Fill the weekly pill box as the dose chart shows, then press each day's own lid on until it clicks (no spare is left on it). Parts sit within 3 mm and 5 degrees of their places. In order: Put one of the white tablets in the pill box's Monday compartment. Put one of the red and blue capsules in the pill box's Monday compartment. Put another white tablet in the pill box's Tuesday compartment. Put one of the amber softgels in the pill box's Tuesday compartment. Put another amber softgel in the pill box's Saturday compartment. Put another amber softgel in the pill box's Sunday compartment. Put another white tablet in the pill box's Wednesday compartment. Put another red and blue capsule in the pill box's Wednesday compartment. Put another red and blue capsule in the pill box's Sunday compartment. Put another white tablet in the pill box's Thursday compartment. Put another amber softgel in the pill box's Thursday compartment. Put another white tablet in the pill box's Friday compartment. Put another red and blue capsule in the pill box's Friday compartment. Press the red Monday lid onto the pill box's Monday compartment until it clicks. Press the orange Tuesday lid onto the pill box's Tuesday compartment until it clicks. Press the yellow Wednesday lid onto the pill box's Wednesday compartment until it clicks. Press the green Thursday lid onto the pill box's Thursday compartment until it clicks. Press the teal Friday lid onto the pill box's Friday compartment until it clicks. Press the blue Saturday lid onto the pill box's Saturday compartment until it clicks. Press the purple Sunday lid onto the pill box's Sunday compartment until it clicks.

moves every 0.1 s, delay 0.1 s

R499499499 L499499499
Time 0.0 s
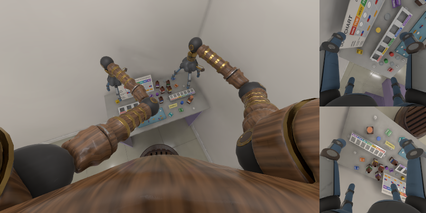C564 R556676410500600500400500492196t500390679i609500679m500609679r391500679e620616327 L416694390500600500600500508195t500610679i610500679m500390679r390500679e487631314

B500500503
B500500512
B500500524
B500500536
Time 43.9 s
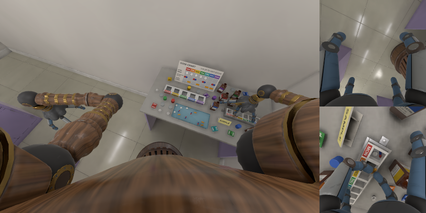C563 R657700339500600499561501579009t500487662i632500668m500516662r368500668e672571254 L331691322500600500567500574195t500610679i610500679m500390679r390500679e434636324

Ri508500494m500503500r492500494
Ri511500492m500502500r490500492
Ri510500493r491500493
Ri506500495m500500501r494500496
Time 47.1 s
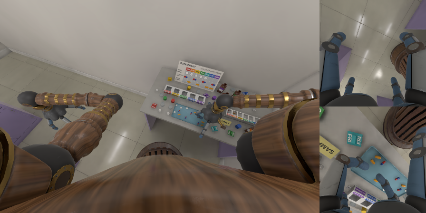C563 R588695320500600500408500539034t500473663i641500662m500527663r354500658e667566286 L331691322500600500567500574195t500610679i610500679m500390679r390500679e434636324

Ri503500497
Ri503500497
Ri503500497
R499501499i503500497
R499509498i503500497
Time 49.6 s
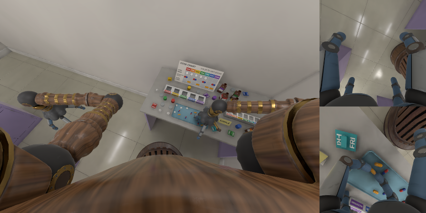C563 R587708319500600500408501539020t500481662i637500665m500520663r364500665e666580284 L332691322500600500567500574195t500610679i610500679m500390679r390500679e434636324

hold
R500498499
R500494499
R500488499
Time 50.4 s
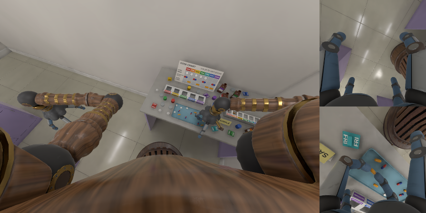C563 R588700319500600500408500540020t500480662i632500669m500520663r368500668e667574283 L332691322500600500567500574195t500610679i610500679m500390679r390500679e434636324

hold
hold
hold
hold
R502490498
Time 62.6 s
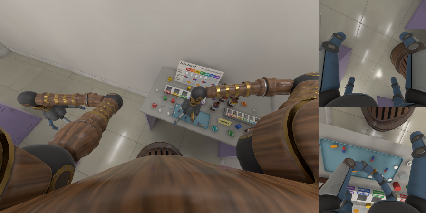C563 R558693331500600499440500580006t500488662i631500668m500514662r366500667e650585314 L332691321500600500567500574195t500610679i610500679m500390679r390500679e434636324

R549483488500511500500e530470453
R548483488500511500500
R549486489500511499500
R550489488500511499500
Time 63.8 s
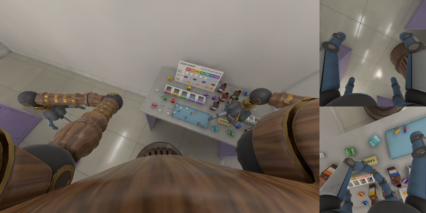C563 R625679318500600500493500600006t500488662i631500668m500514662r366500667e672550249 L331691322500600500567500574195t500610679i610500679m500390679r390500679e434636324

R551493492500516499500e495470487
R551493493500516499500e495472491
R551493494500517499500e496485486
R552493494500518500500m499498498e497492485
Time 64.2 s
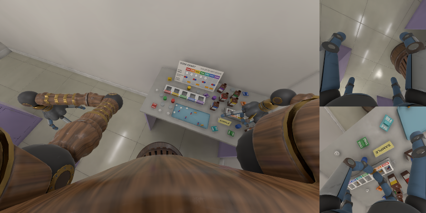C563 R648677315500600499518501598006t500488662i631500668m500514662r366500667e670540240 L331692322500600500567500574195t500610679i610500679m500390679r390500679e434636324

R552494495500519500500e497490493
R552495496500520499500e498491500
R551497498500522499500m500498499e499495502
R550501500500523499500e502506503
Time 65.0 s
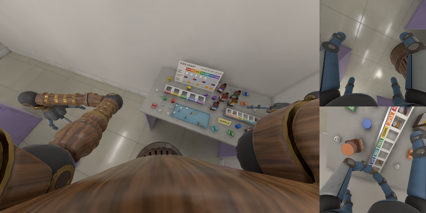C563 R691682316499600500575501567006t500488662i631500668m500514662r366500667e670543238 L331691322500600500567500574195t500610679i610500679m500390679r390500679e434636325

R529538509500523498500
R523535510500521498500e504540517
R514528508500514498500
R506520503500507498500
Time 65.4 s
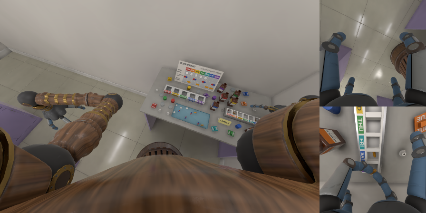C563 R703698319499600499592502539006t500488662i631500668m500514662r366500667e672560245 L331691322500600500567500574195t500610679i610500679m500390679r390500679e433636324

R501509501501503499500m500499500r499500499
Rt500499500m500501500r499500500
Rt500498500m500502500r499500500
Rt500497500m500502500
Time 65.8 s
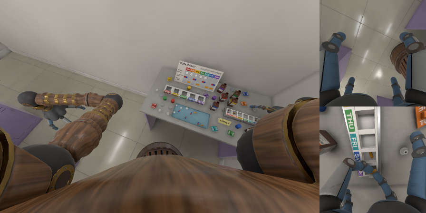C563 R705702320499600500594501535007t500488662i631500668m500514662r366500668e672565246 L331691322500600500567500574195t500610679i610500679m500390679r390500679e433636324

Rt500497500m500503500
Rt500494500i507500496m500505500r495500496
Ri510500493r493500495
Ri510500492m500503501r490500492
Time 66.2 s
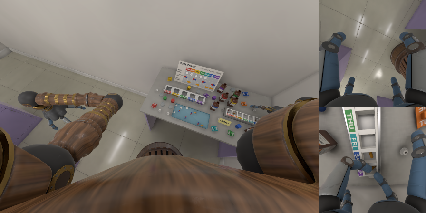C563 R705702320500600500594500535017t500482662i636500666m500518662r364500666e672565246 L331691322500600500567500574195t500610679i610500679m500390679r390500679e433636324

Rt500498501i507500494r494500495
Ri505500496r495500495
Ri503500497r497500497
Ri502500499r497500497
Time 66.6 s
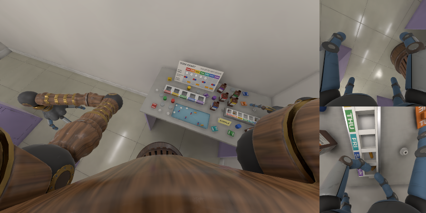C563 R705702320500600500594500535021t500480663i645500659m500520663r357500661e672565246 L331691322500600500567500574195t500610679i610500679m500390679r390500679e433636324

hold
hold
R494491500500499500500t500498500m500503500r495500496
R488482501500497500500
R477473504500494499500m500502500r497500497
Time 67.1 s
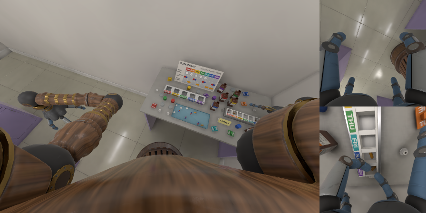C563 R704701320500600500593500536022t500479663i646500658m500521663r356500660e672564246 L331691322500600500567500574195t500610679i610500679m500390679r390500679e433636324

R467467506500492500500e499468500
R461465506500491500500
R458465507500490501500
R456469508500489501500
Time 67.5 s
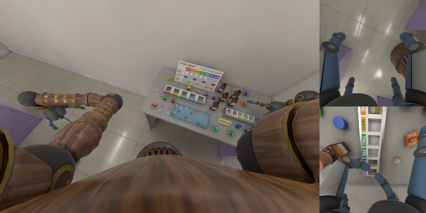C563 R691688323501600500589499546026t500478663i646500658m500523663r354500657e672550245 L331691322500600500567500574195t500610679i610500679m500390679r390500679e433636324

R454474507499489501500e497476508
R451480508499488501500e497479513
R448485509500487501500e497483516
R446488509500487501500
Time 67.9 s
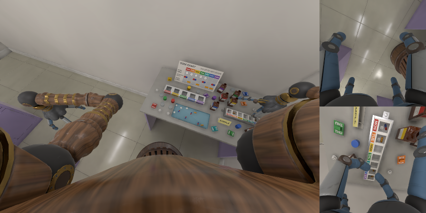C563 R671677327501600500580500561026t500478663i646500658m500523663r353500657e670539247 L331691322500600500567500574195t500610679i610500679m500390679r390500679e434636325

R447489509500487501500
R447494509500487501500
R447499509500487501500e499501529
R446502510500487501500e498503535
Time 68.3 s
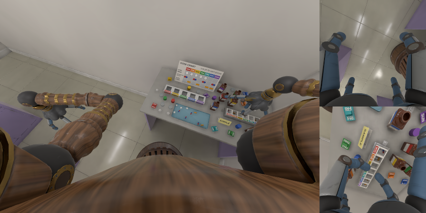C563 R648673331501600500566500575026t500478663i646500658m500523663r353500657e670535254 L331691322500600500567500574195t500610679i610500679m500390679r390500679e434636324

R446503510500487500500
R446504509500487500500
R446505509500487501500e497513537
R447506509500487501500e494514542
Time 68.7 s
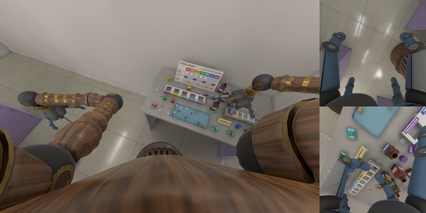C563 R625674336501600500549500587026t500478663i646500658m500523663r353500657e669538268 L331691322500600500567500574195t500610679i610500679m500390679r390500679e434636324

R446507509500487500500e492517545
R446508509500487500500e489520547
R447510509500487501500e486523547
R448511509500487501500e483522548
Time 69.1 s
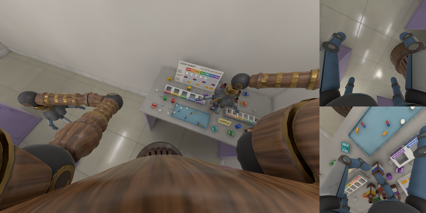C563 R601678340501600500531500595026t500478663i646500658m500523663r353500657e665545287 L331691322500600500567500574195t500610679i610500679m500390679r390500679e434636324

R448511508500487500500
R448511508501487500500
R448512509501487501500e472524547
R448513509500488501500
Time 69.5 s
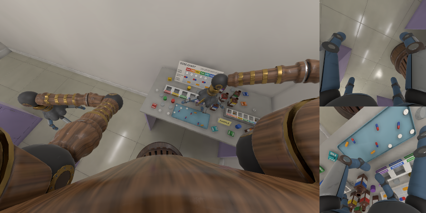C563 R579684344501600500512500599026t500478663i646500658m500523663r353500657e657555308 L332692322500600500567500574195t500610679i610500679m500390679r390500679e434636324

R448514509500488500500
R451514508500488500500e464522542
R457514507500489500500e466518536
R470514504501492501500
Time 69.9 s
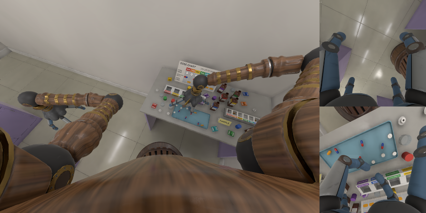C563 R556690348501600499493501600026t500478663i646500658m500523663r353500657e642565327 L332692321500600500567500574195t500610679i610500679m500390679r390500679e434636324

R484512502501496501500
R494507500
hold
R500500499
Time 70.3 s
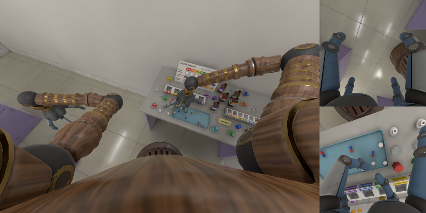C564 R548695350500600499485501599026t500478663i646500658m500523663r353500657e635571334 L332691321500600500567500574195t500610679i610500679m500390679r390500679e434636324

hold
hold
hold
R500508499
R501517499
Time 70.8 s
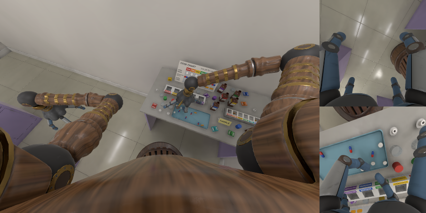C564 R547695350500600500485500599026t500478663i646500658m500523663r353500657e635571334 L332691321500600500567500574195t500610679i610500679m500390679r390500679e434636324

R501523499e493516503
R501525499
R500519498
R500512498
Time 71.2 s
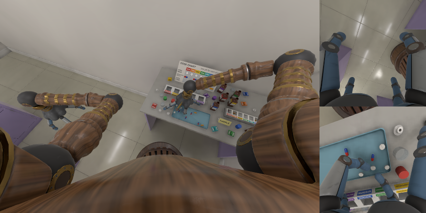C564 R548705350500600499485501599026t500478663i646500658m500523663r353500657e634577334 L332691321500600500567500574195t500610679i610500679m500390679r390500679e434636324

R500506495
R502503493
R502502494m500502502
R501502497
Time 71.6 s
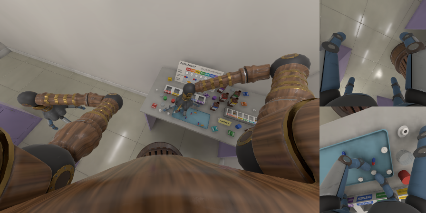C563 R548708349500600500485500599024t500478663i646500658m500521661r353500657e634581334 L332692321500600500567500574195t500610679i610500679m500390679r390500679e434636324

Rm499503503
Rt500503500m499500502
Rt500505500m500497502
Rt500505500m500497501
Rt500505500m500496501
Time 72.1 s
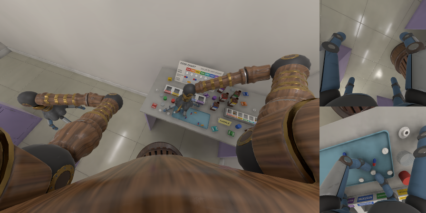C563 R548708348500600501485499599020t500480663i646500658m500520662r353500657e634581333 L332692322500600500567500574195t500610679i610500679m500390679r390500679e434636324

Rt500505500m500496501
Rt500505500m500496501
Rt500505500m500495500
Rt500501499i499500501m500498498r502500502
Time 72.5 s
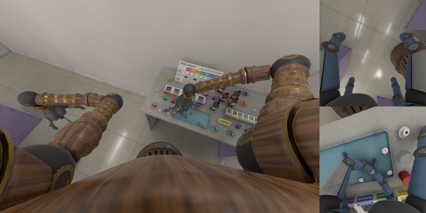C563 R548708348500600501485499599011t500486663i646500658m500516663r353500657e634581333 L332692322500600500567500574195t500610679i610500679m500390679r390500679e434636324

R501501498t500501498i496500503m500497497r507500506
R501498499i495500505r507500506
R501492499t500502498i494500505r508500506
R500484499i493500506r507500505
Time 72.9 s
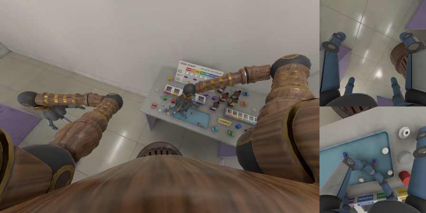C563 R548708348500600500485500599010t500487663i643500660m501516663r357500660e634580333 L332692321500600500567500574195t500610679i610500679m500390679r390500679e434636324

R500479499r507500505e501482503
R500480499i497500502e499485503
R500485499i501500499r503500502e499490502
R500492499
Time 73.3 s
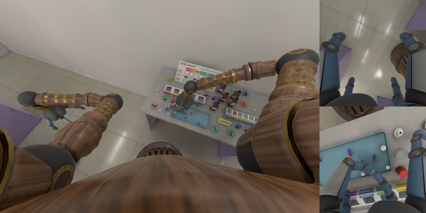C563 R548700348500600500485500599010t500487663i636500666m501516663r366500667e635574333 L332691321500600500567500574195t500610679i610500679m500390679r390500679e434636324

R500497499
hold
hold
R507494497500499500500
R516488495500498500500
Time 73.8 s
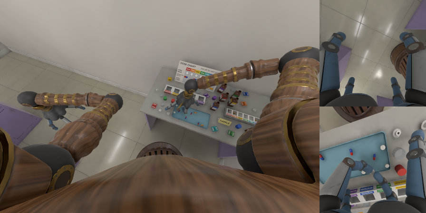C564 R548698348500600500485500599010t500487663i635500667m501516663r368500668e635573333 L332691321500600500567500574195t500610679i610500679m500390679r390500679e434636324

R527481492500497500500
R535475489500497500500e525466477
R540471489500497500500e526460472
R542471489500496500500e525459468
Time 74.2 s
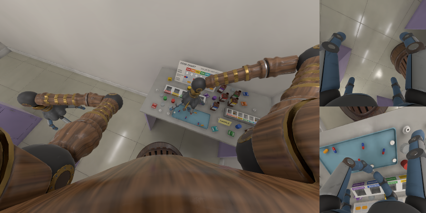C564 R559691345500600500481500598010t500487663i635500667m501516663r368500668e644563326 L332692321500600500567500574195t500610679i610500679m500390679r390500679e434636324

R542471488500495500500e521459466
R542472488499495500500e519458464
R545481488499496500500e517464463
R549491487500495500500e521482455
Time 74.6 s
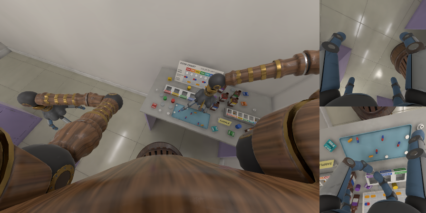C563 R577678340500600500474500597010t500487663i635500667m501516663r368500668e655544310 L332691322500600500567500574195t500610679i610500679m500390679r390500679e434636324

R550499487500494499500e525501449
R551505487500494499500e525514445
R551507488500494500500e517508453
R551507489500494500500
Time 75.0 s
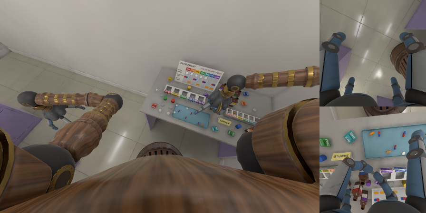C563 R599676335500600500466500594010t500487663i635500667m501516663r368500668e665541287 L332691322500600500567500574195t500610679i610500679m500390679r390500679e434636324

R550507490500493499500
R549509490500493499500
R549510491500493499500e503493479
R550511491500492500500e502495483
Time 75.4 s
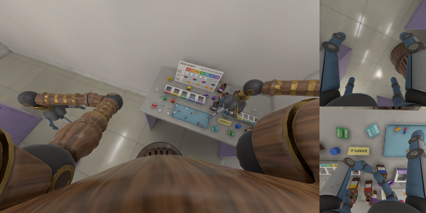C563 R621681331500600500457500590009t500487663i635500667m501516663r368500668e669539271 L331691322500600500567500574195t500610679i610500679m500390679r390500679e434636324

R550512493500491500500e502499486
R549515494501491499500e502505490
R547518496501490499500
R546520499500489499500
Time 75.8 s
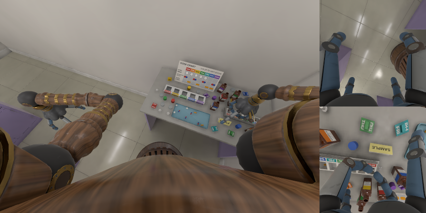C563 R644687329499600500445500584009t500487663i635500667m501516663r368500668e670538264 L331691322500600500567500574195t500610679i610500679m500390679r390500679e434636324

R541524502500488499500
R534526505500488499500
R522522505500491499500e502521507
R510516503501495499500i502500498m499498499e501515507
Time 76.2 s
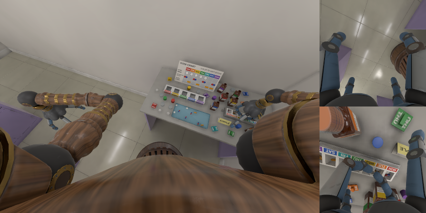C563 R662697330499600499431500573009t500487663i635500667m501516663r368500668e671547263 L331691322500600500567500574195t500610679i610500679m500390679r390500679e434636324

R502507501501498499500t500501500i501500499m500499500e500507506
R499501499t500499500i501500500m500501500
Rt500498500
Rt500497500m500503500
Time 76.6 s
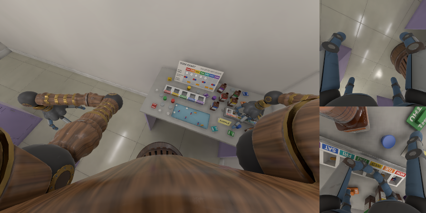C563 R665702331500600500428500569010t500487663i632500669m500516663r368500668e671551264 L331692322500600500567500574195t500610679i610500679m500390679r390500679e433636324

Rt500493500i507500495m500506500r494500496
Ri509500493m500504500r490500493
Ri509500493m500503500r489500492
Ri506500495r492500494
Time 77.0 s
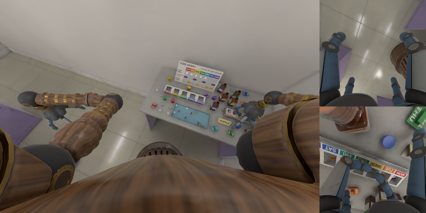C563 R665702331500600500428500569021t500480663i639500664m500520663r363500665e671551264 L331691322500600500567500574195t500610679i610500679m500390679r390500679e434636324

Ri504500497r496500496
Ri502500498r498500498
Rr497500497
Ri502500498
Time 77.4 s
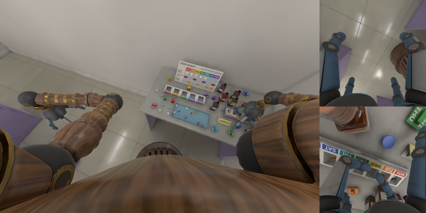C563 R665702331500600500428500569023t500479663i644500659m500521663r358500661e671551264 L331691322500600500567500574195t500610679i610500679m500390679r390500679e434636324

R498498499t500502500m500498500r497500497
R494491499t500501499i502500498m500498499r498500498
R489483499t500502500i503500497m500498500r497500497
R478475499500499500500t500501499i502500498m500498499r497500497
